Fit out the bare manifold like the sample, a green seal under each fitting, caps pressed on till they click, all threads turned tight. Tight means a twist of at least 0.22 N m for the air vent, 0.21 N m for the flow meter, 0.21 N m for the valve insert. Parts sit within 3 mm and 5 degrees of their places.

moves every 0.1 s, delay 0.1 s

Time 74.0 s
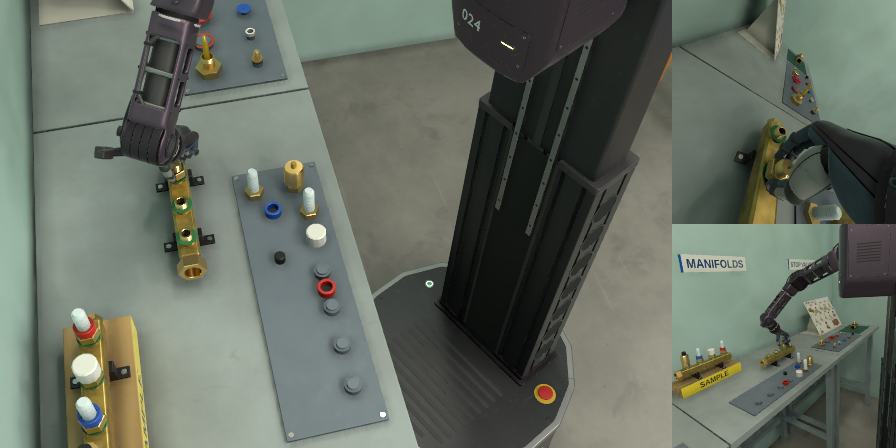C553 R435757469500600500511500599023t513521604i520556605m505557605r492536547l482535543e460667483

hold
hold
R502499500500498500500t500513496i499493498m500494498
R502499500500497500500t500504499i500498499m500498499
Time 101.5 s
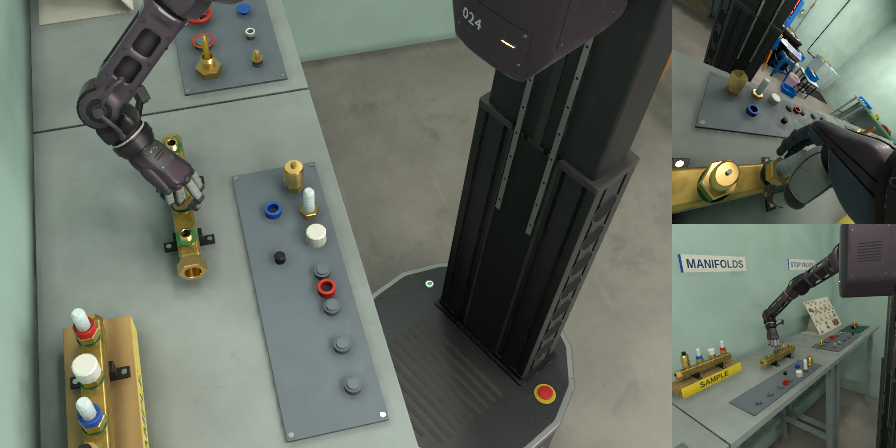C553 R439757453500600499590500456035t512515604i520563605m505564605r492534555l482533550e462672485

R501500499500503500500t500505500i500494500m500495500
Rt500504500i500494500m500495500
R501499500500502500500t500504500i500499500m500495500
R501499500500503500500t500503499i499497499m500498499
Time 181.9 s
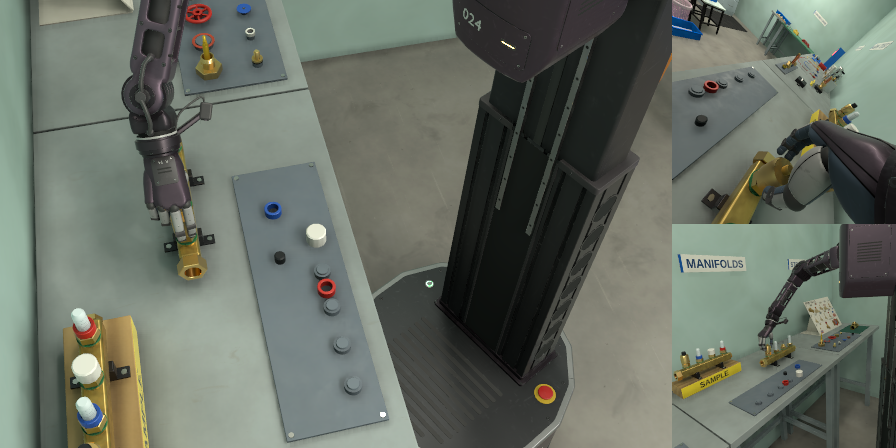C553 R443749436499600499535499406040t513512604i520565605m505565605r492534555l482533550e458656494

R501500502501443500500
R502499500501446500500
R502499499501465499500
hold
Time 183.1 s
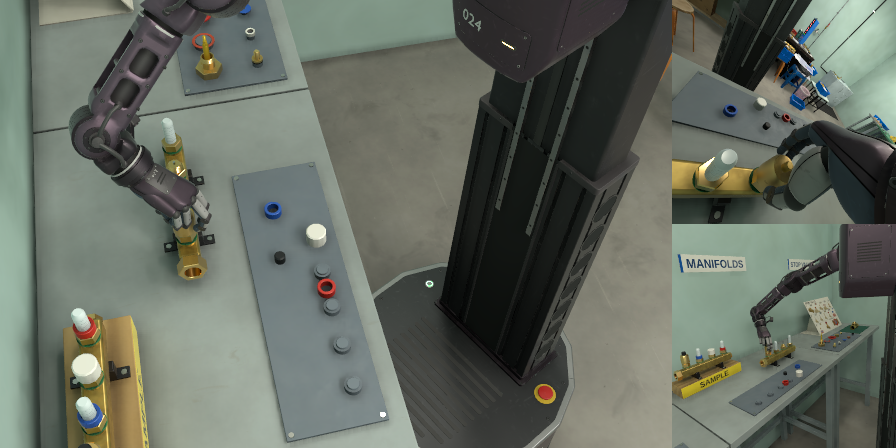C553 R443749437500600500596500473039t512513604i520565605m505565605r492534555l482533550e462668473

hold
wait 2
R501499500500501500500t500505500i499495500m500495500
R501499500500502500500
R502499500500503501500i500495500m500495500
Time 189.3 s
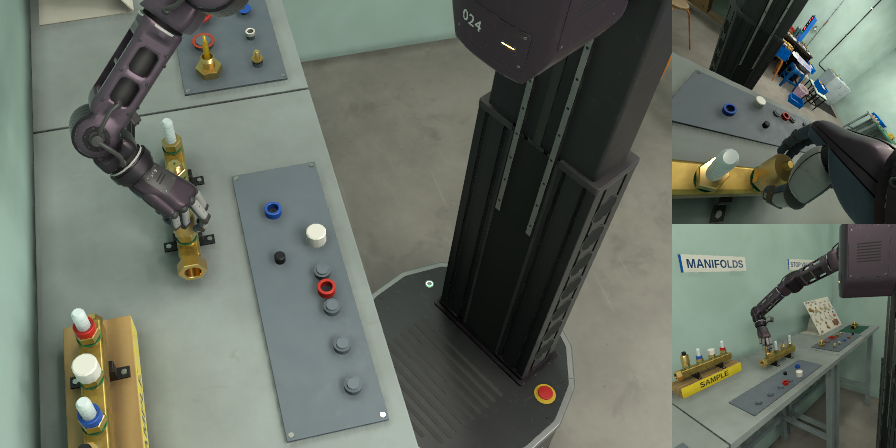C553 R443750437500600500596500472040t513513605i520566606m505566606r492534555l482533550e462668474

R502499501
hold
hold
R501499499500501500500t500505500i500495500m500494500
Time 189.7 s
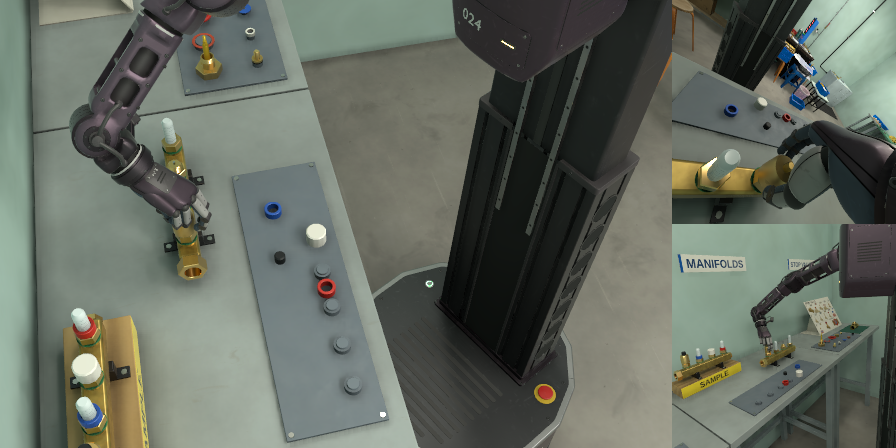C553 R443750437500600499596500472040t513513605i520566606m505566606r492534555l482533550e462668473

R501499499500502500500
R502499500500502500500t500505500i500495500m500494500
R502500500500502501500t500499500i500494500m500494500
R502500500500503501500i500494500m500499500
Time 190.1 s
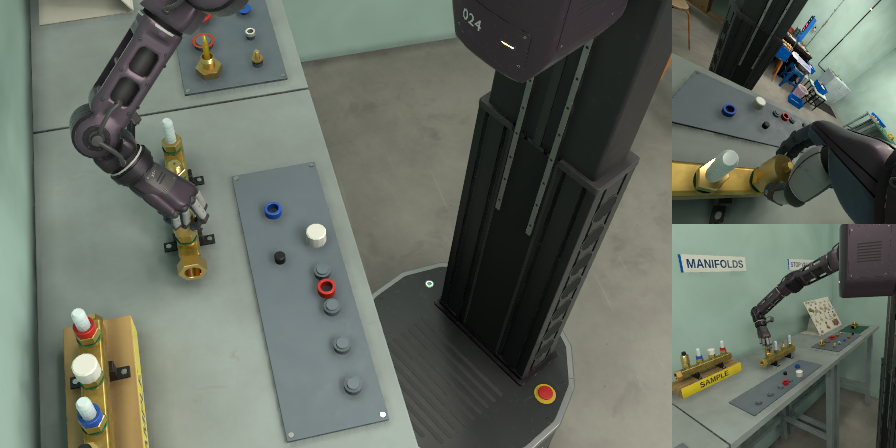C553 R443750437500600499595500470031t512516605i520561606m505560606r492534555l482533550e462668473

Rt500504499i500498499m500498499
R500499500500502500500t501513498i499497499m500496498r500500499l500500499
R500499500500506500500t502516497i499496499m500494498r500500497l501500498
R501499500500525500500i499494499
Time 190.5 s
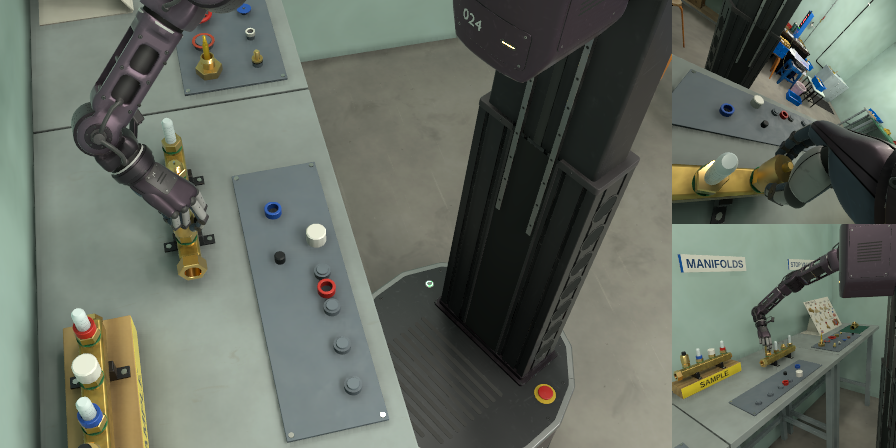C553 R443750437500600500594500465029t512518604i520559606m506559605r492534554l482533549e462667475

R502499500500545500500i499493498m499492497l501501498
R502499500500555500500r500500498l501500498
R502499499500557500500t502515496i499492498r500500498l500500498
R502499499500558500500t502517496i499491498m500491497r500500498l500500498
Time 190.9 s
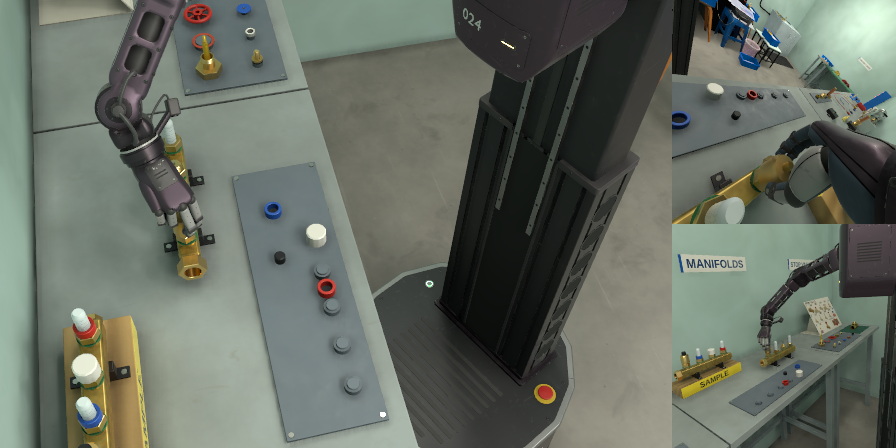C553 R443750437499600501547501412028t512518604i520559605m505559605r492534551l483533546e459660494

R502499499499558500500t502519495r500500498l500500498
R502499498499558500500r500500498
R502498498499558500500m500491497r500501498l500501498e497485494
R501498498500559500500t504519495l500501499e500501499
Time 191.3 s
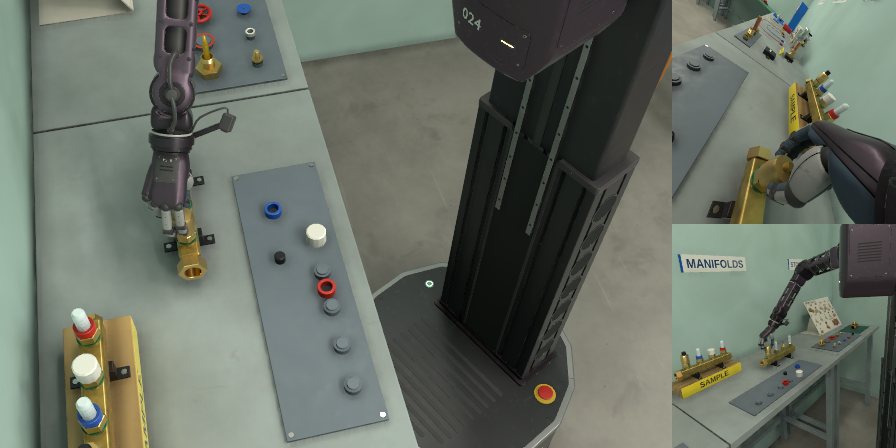C553 R443750437500600500476500403028t511517604i520558605m505559605r492534549l482533544e458654498

R501499499501558500500e504520507
R502499500501558500500e505528501
R502499500501558500500r500501499l500501499
R502499499501557500500
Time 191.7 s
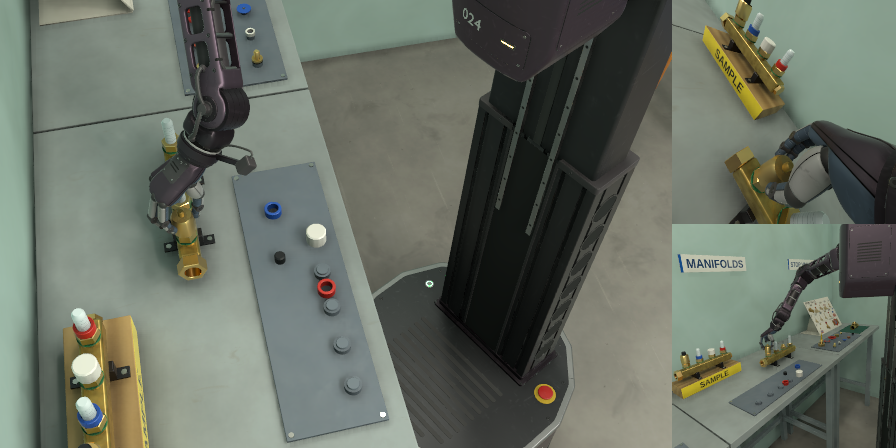C553 R443750437500600500407500463028t512518604i520558605m505559605r492535548l482534543e459661496

R502499499500558500500e503517465
R502500499500558500500e502506455
R502500499501558500500e502496448
R502499499501558500500e504489446
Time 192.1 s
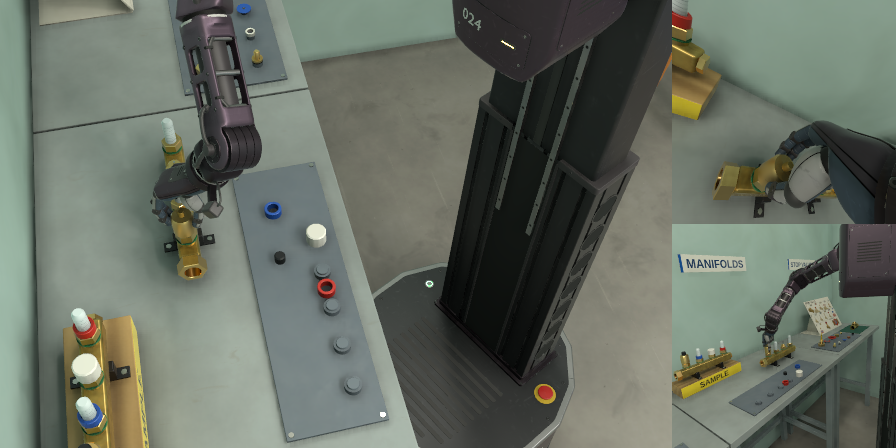C553 R443750437501600500410501544028t513518604i520559605m505559605r492535547l482535543e460664480

R502499499501558500500e507488449
R501499499501558500500e511491455
R501499499500555500500e511499464
R501499498500535500500
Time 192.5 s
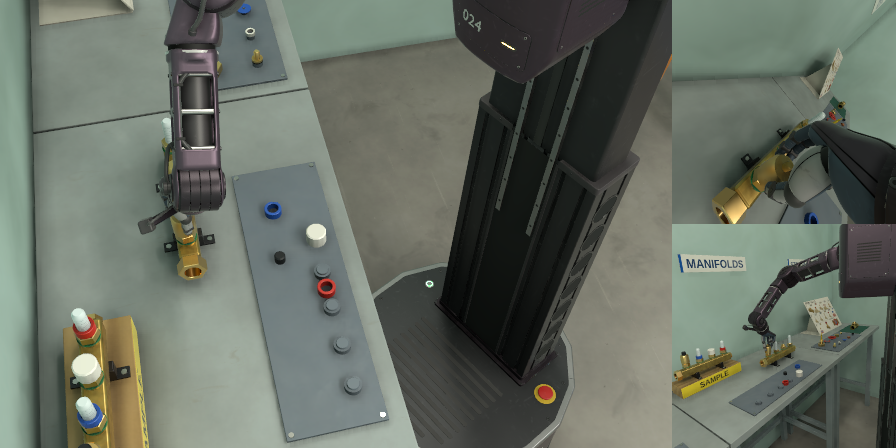C553 R443750437501600500472500596028t513518604i520559605m505559605r492535547l482535543e464661461

R501499498500513500500
hold
hold
R502499499500498500500t502514497i499493498m500493498r500501500
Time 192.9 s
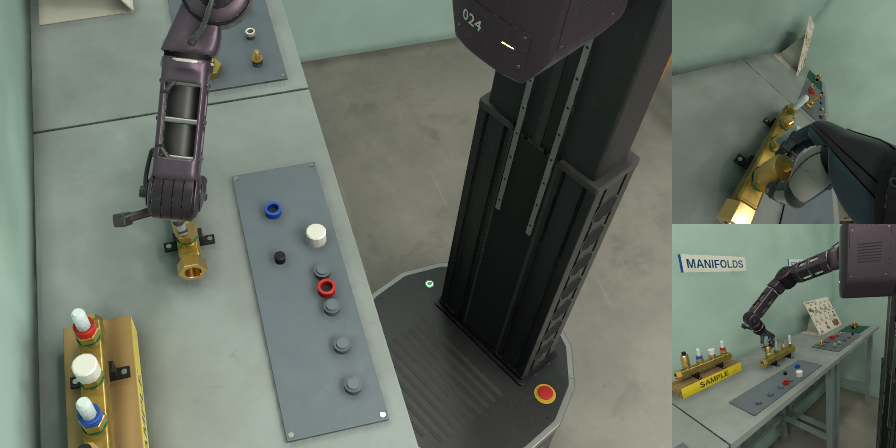C553 R443750437501600500484500599028t512518604i520559605m505559605r492535547l482535543e465662460

R502499499500497500500t501505499i499498499m500497499r500501500
R501499499500495500500t500499500i500501500m500501500r500499500e500494499
R501499499499490500500t499497500i500503500m500503500r500499500
R501499499499473500500t499495500i500504500m500505500
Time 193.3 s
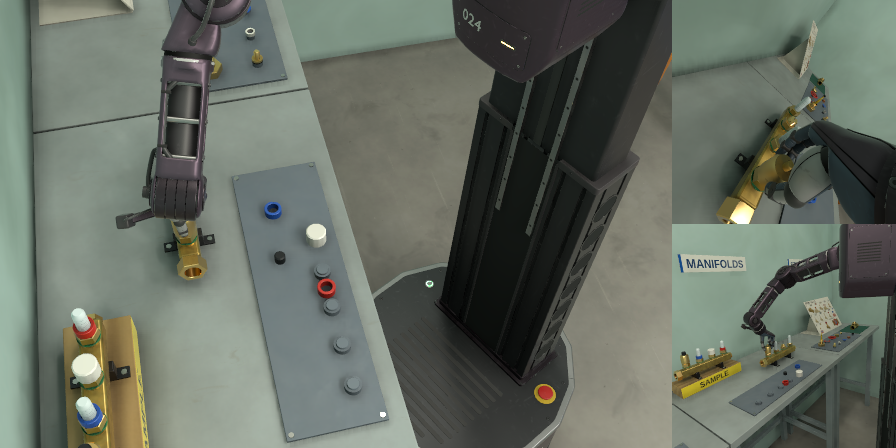C553 R443750437501600500478500598031t513517604i520561605m505561605r492535547l482535543e465661459

R501499500500455500500i500505500m500505500r500500503l500499503
R502500501500446500500t500498500r500499503e491487518
R503500500500444500500i500501500m500501500r500499506l500499505e489497534
R503499499499444500500e489507548
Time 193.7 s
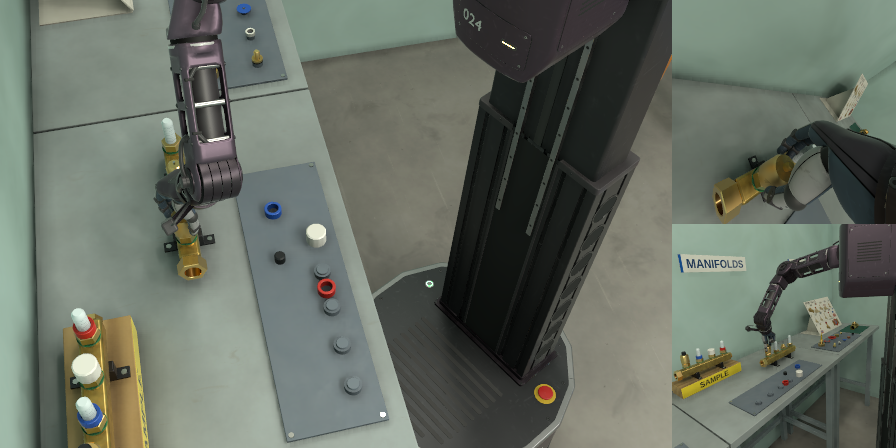C553 R443750437501600501418501557040t512513604i520566605m505566606r492534551l482534546e461656468

R501499499499443500500e492513557
R501499500499443501500r500500502l501499502e497514561
R501499500499443501500e501512561
R501499500499444501500l500500501
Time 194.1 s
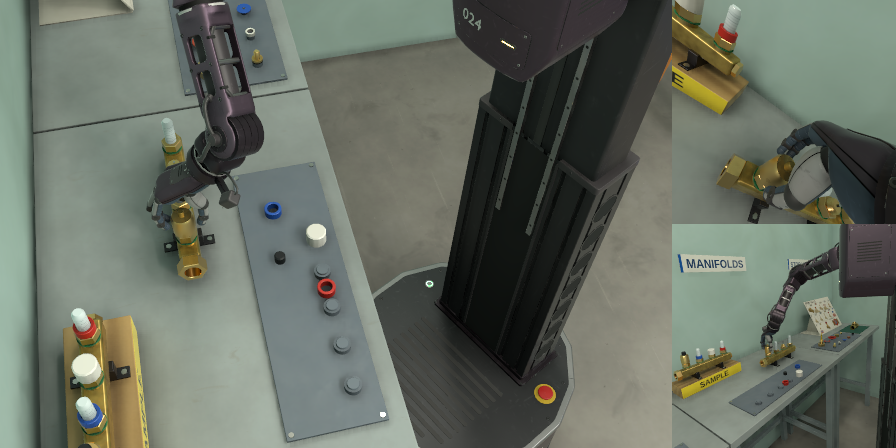C553 R443750436501600501401501488040t512513604i520565605m505566606r492534554l482533549e458659485

R500499501499443501500l500500501
R500499500499444500500
R500500501500444500500e498483506
R500500501500444500500
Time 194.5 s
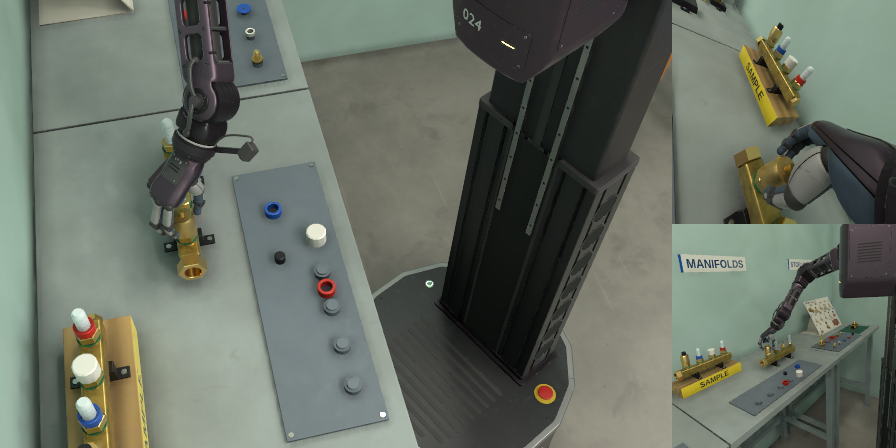C553 R444750436500600500441500419040t512513604i520565605m505566606r492534555l482533550e459657500

R500499500500444500500
R500499500499444500500
R500499500500443500500e501515484
R501499500500444500500e503528483
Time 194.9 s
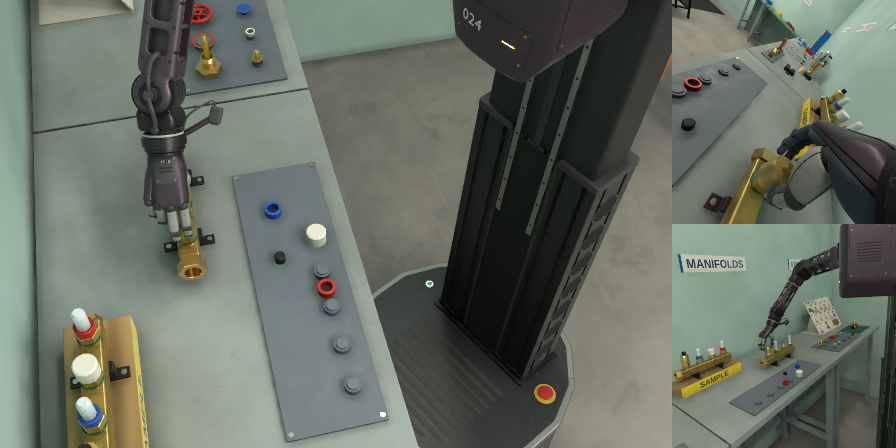C553 R443750436499600499530499405040t512513604i520565605m505566606r492534555l482533550e458656494

R501500503501449500500
R502500502501466499500
hold
hold
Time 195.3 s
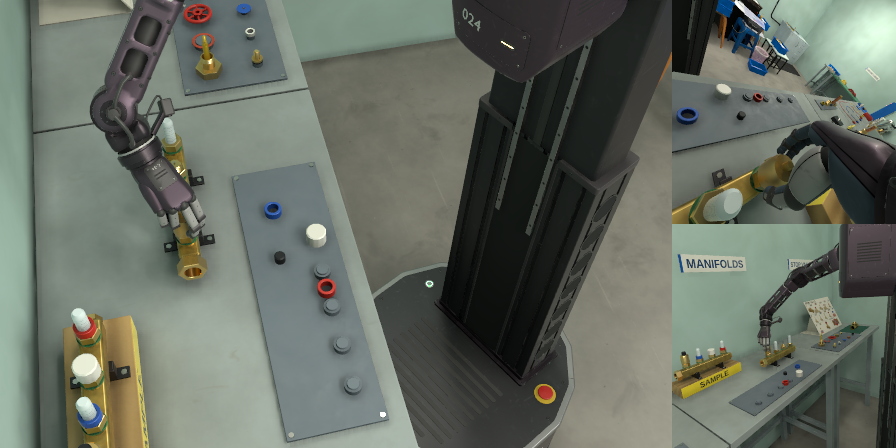C553 R443750437500600500572500430040t512513604i520565605m505566606r492534555l482533550e459662487

hold
hold
hold
R501499500500501500500t500505500i499495500m500494500
R501499500500502500500
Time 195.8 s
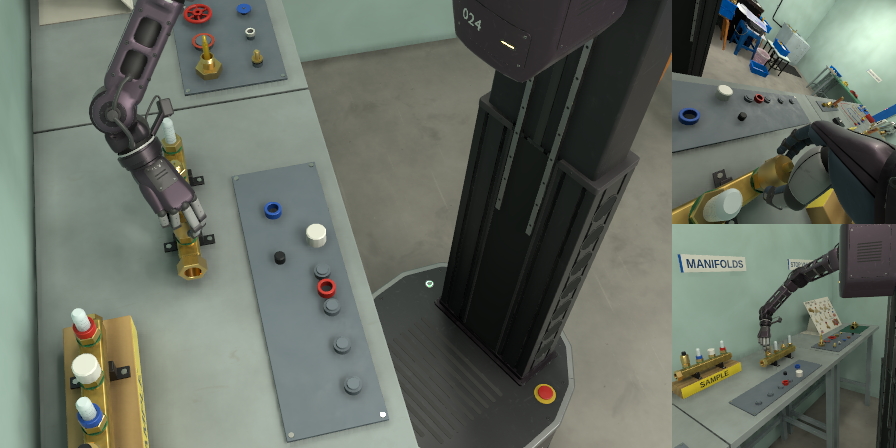C553 R443750437500600500572500430040t512513604i520565605m505566606r492534555l482533550e459662486

R501499500500502500500i500495500m500494500
R502500500500502500500t500499500i500495500m500494500
R502500499500503501500i500495500m500499499
Rt501505500i500498500m500497499
